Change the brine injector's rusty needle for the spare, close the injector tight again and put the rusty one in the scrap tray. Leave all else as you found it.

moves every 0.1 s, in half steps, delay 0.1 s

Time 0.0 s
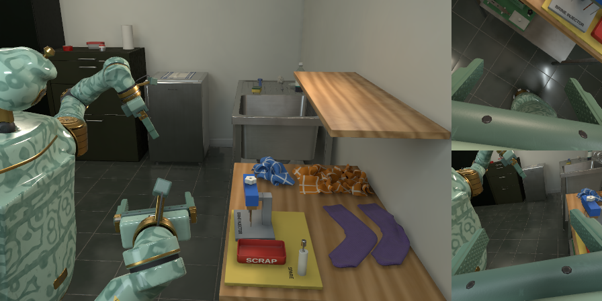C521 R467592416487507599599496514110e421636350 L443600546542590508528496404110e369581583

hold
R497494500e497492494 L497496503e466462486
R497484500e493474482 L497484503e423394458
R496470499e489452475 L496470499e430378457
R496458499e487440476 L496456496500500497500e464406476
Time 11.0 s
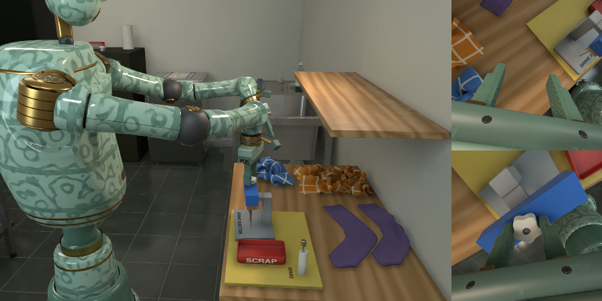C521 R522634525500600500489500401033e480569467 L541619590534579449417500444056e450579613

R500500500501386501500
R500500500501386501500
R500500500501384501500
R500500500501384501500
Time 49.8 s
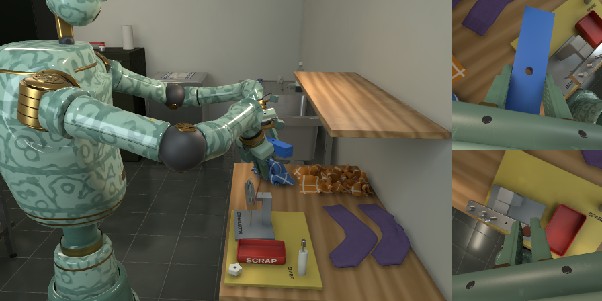C521 R531621501528593526550509414012e479568425 L544618567534579449417500445039e454582604

R515534456490532518500
R515534456490532518500
R515534456489534517500
R515536459489534517500
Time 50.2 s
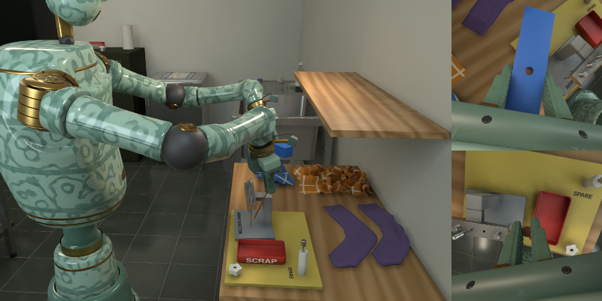C521 R534628492519597513526508404012e479568427 L544618568534579449417500444039e454582604

R511542463490532518500
R507552470492532517500
R503560480492532517500
R500558489492528514500
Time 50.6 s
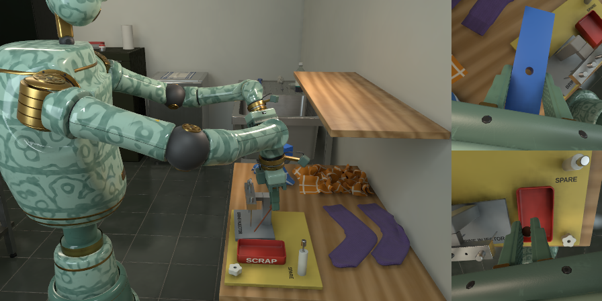C521 R536641485506600503499503400012e480572434 L544618567534579449417500444039e454582604

R499550496493522510500
R497530500496512504500
R497510500499504501500
R499498499
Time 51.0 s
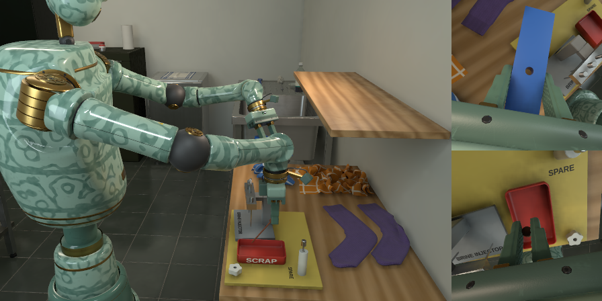C521 R536646485503600500491500400012e480575440 L544618568533579449417500445039e454582604

hold
R497502500500500500508
R484518499
R473536499
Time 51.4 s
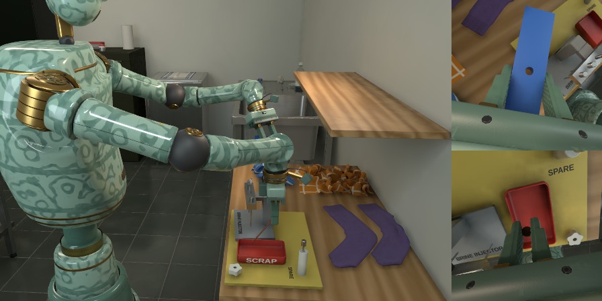C521 R535648485503600500491500400012e480575439 L544619568533579449417500445039e454582604

R473544496500500497500
R483544497500500494500
R504542496500502489500
R523538497498502482500
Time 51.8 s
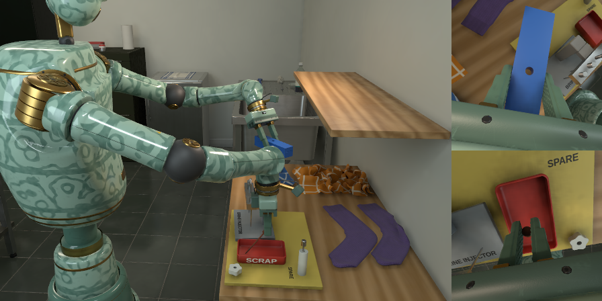C521 R533658484508600499491500400013e477581438 L544618567534579449417500445039e454582604

R530538498498500479508
R530538498497500477500
R523540497498500479500
R517540497498500479500
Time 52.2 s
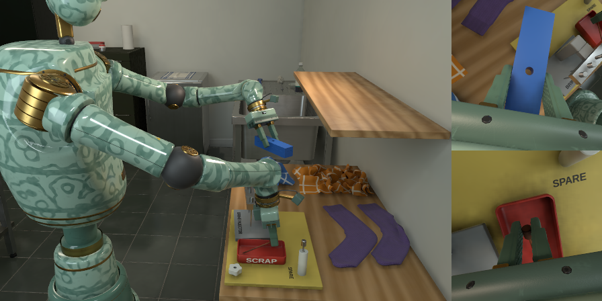C521 R538666484521598498491500400013e475586440 L544618568534579449417500445039e454582604

R513536498500500480500
R508530500498500484500
R504518501499500490500
R500508500499500496510
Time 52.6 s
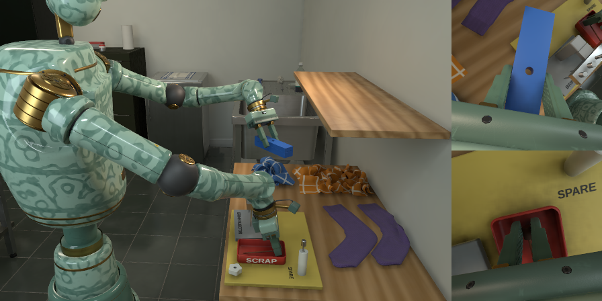C521 R540672484532595497491500400013e473590441 L544618568534579449417500445039e454582604

R499500499500500497509
R499500499
hold
hold
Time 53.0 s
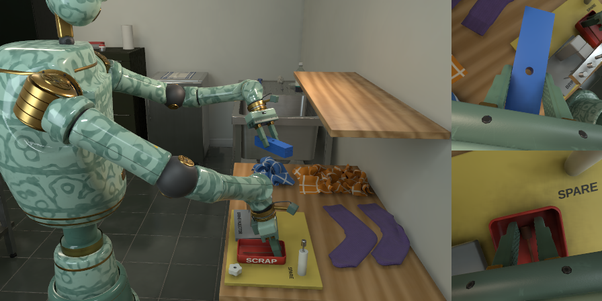C521 R540673483533594497491500400022e473591441 L544618567534579449417500445039e454582604

hold
hold
R500470500500498500500
R500442500500494497500
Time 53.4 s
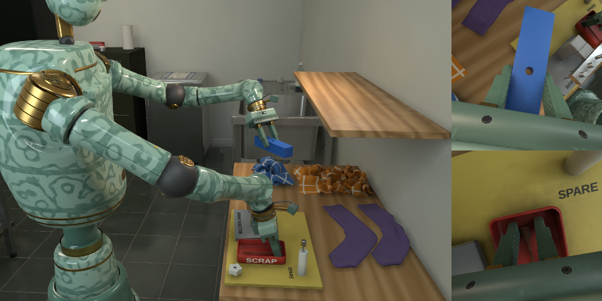C521 R540669484533594498492500400022e473590440 L544619568533579449417500445039e454582604

R504422496501488493500
R508416489503480486508
R517418477503474483500
R525430466503472480500
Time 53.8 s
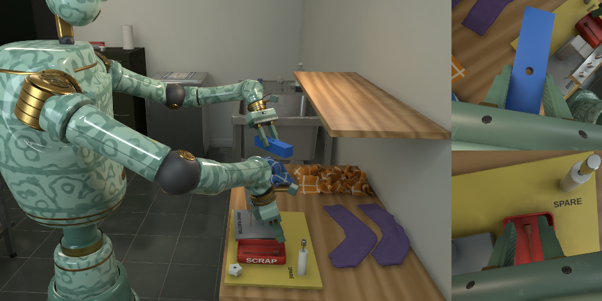C521 R543652481543590505507502400030e475582427 L544618567533579449417500445039e454582604

R534438457503472480500
R536446452504474482500
R536446449504474482500
R535450450503474480500
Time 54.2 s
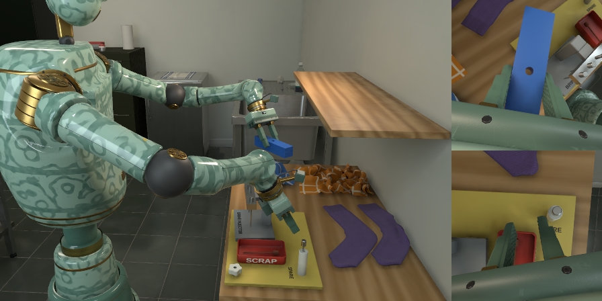C521 R551640470553583516527501404030e472577414 L544619567533579449417500445039e454582604

R529456459503478483500
R522468469503484489500
R511482483501490493500
hold
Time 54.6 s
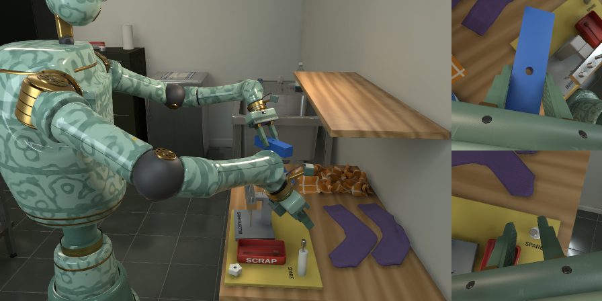C521 R555635465557579523537500407030e469574408 L544618567534579449417500445039e454582604

R499498499500500500500
hold
hold
R500524500
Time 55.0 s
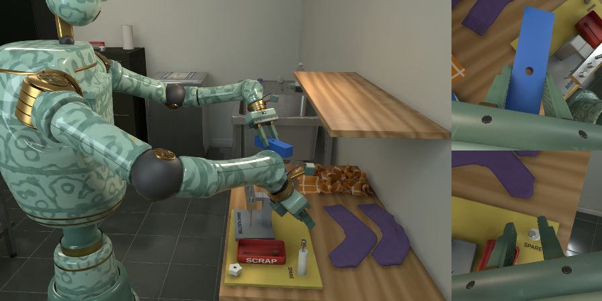C521 R555635465557579523537500407030e469574408 L544618567534579449417500445039e454582604

R500546500
R499554501
R500546503
R500542500
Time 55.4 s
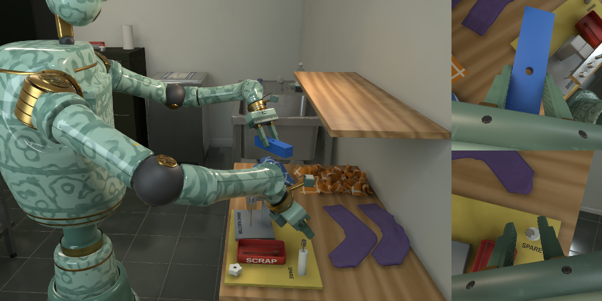C521 R555646465557579523537500407030e469580411 L544618567533579449417500445039e454582604

R497536500
R497522500
R499510499
hold
